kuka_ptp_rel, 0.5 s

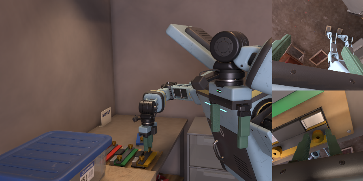R joints 84 80 -74 135 -101 86 97, 329 -344 62, 0 -1 -100, -67 -74 1, 33. L joints 169 73 -108 119 -56 115 -129, 311 368 364, 0 1 -100, 0 -100 -1, 110. Torso joints 453. Base. Camera 653 941 589, -20 -96 -17, -98 21 -3

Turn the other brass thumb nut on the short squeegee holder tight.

R: PTP_REL {A1 2.54, A2 0.44, A3 -2.70, A4 0.31, A5 -0.08, A6 -0.85, A7 -60.41}
L: PTP_REL {A1 0.07, A2 -0.01, A3 0.04, A4 -0.03, A5 0.04, A6 0.05, A7 0.01}
